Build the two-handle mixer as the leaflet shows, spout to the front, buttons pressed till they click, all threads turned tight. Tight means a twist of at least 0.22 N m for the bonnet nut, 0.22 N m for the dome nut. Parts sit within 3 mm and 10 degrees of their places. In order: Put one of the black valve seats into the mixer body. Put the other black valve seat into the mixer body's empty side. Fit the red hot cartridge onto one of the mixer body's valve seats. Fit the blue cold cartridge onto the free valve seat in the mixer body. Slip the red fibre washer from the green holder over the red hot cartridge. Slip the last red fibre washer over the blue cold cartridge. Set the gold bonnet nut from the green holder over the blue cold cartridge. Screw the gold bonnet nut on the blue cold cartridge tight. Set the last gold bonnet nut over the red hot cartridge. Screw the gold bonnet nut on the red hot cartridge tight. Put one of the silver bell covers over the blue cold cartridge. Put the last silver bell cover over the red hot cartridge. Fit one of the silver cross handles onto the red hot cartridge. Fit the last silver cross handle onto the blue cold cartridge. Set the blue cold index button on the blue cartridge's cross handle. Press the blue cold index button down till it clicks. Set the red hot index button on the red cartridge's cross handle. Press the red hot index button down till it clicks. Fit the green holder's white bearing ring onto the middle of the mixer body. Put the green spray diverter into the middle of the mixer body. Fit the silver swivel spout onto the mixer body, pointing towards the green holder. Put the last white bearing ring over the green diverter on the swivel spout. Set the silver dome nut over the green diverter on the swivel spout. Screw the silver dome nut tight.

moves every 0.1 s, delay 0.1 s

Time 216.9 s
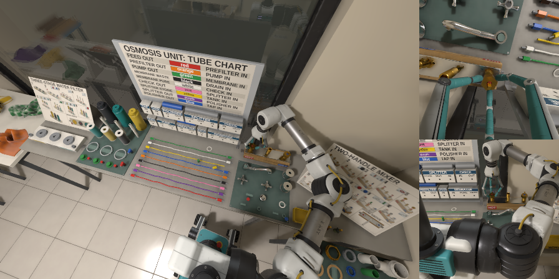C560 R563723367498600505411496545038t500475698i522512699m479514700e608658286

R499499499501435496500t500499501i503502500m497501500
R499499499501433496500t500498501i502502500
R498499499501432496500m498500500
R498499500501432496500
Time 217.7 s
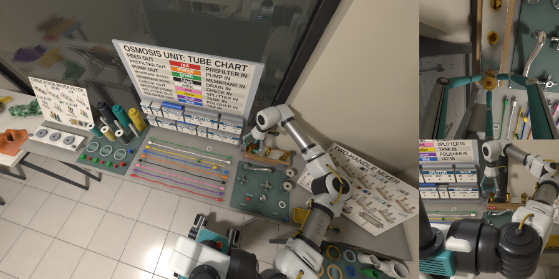C560 R563723367498600505456504410044t500471699i525514699m475515700e608657286

R499499499501432496500e500496500
R499499499501432496500
R499498499501432496500
R498499499501432497500
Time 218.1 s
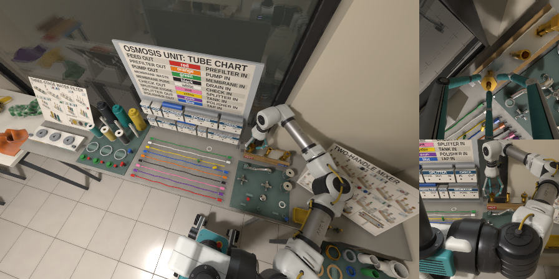C560 R563723367499600505522505402044t500471699i525514699m475515700e608656286

R498498500501436497500t500502500i498499500m503498500
R499499500501453498500t500508500i493496500m505497500
R499499499501472499500t500510500i492495500
R499499499501489499500t500504500i496498500m505497500
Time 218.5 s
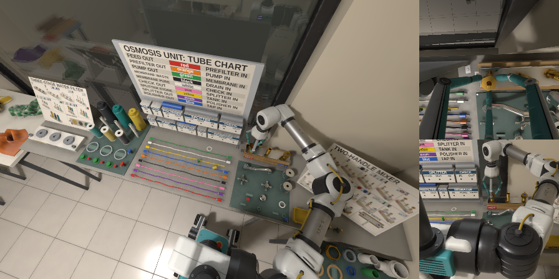C560 R563723367498600505573505432034t500477700i520511700m479512700e608656286

R499499499500501500500m502499499
R499499499500523501500t500506498i492496497m509495497
R499499499499544502500t500512496i485492495m514492495
R499499499499560503500t500515495i482490493m517489494
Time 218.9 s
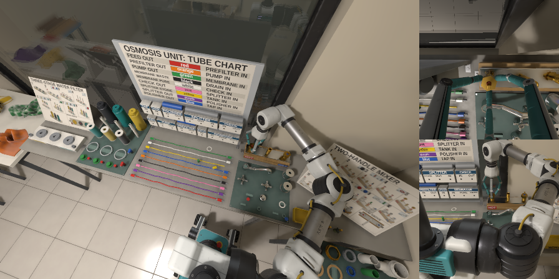C560 R563724367498600505552505415032t500477699i519510699m481511699e608656286

R499498499499567503500
R499498499499569503500i483491494
R499498499499570503500
R499498499499570504500
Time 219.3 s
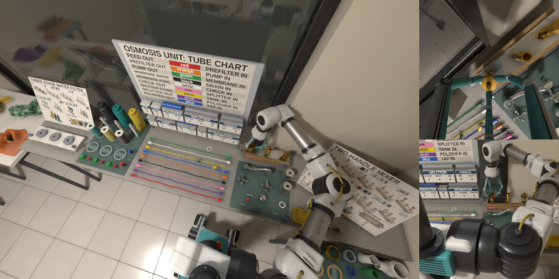C560 R563724367499600505488505401031t500478699i518511699m480511699e608657286

R499498499499570504500
R499498499499570504500
R498498499499570503500
R498498499499571503500i485489495m518490494
